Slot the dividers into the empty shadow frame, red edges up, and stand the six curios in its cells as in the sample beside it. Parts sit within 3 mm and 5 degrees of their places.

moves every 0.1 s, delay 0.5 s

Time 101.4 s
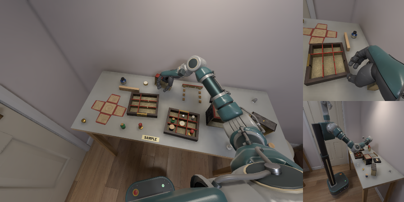C556 R521640365470591473426496567019t515530624i524563626m506564625r490541566l479539559e584608288

R530504510500520500500
R531505510500520500500
R532507510499519499500
R534508511499519499500
R535509512500519499500
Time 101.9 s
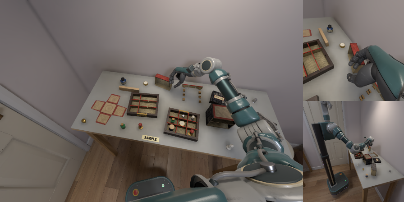C556 R537638372463591484454497589019t515530624i524563626m506564625r490541566l479539559e593606281

R536510512500519499500
R537510513500519499500
R537511513500518499500
R527513510499513499500
R514513506500507500500
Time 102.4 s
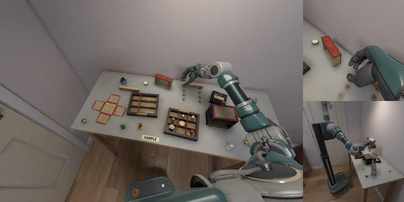C556 R554641378460592496489499599019t515530624i524563626m506564625r490541566l479539559e598605276

R505508503
R501503500500501499500
hold
hold
R496505499t500501500i499499500m500499500
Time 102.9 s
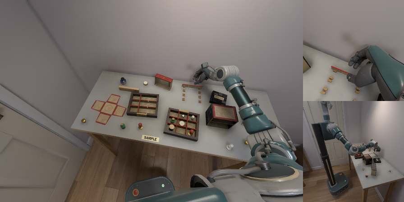C556 R573648385461592508520500598019t515530624i524563626m506564625r490541566l479539559e597606275

R493511499501501500500t501504499i499497499r500500499l500500499
R492516499r500500497l500500498
R492517500500501500500t500501500i500499500r500499500l501500500
R494515500i500501500
R494512500t500498501l500500501
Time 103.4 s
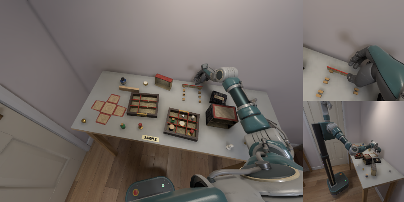C556 R575650386462592509523500597018t515530624i524563626m506564625r490541566l479539559e597607275

R496509500i500501500l500500501
R497506500
hold
hold
hold
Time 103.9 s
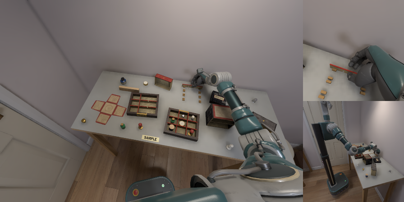C556 R571658387462592509524500597015t515532624i523561625m506563625r491540566l479539559e593610276

Rt500506500i500496500m500496500
hold
R499499499t500506500i500495500m500496500
Rt500506500i500495500m500496500
Rt500505500i500495500m500496500
Rt500505500i500495500m500496500
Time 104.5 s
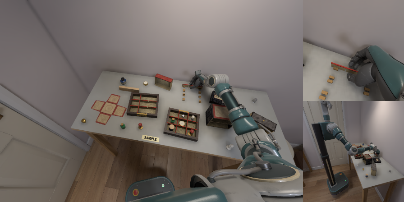C556 R570661387462592510524500597016t515531625i523562625m506563625r491540566l479539560e591611276

Rt500501499i500495500m500495500
Ri500500499m500495500
Rt500506498i499498499m500499499l500500499
Rr500501498l500500498
R499493498m500501499
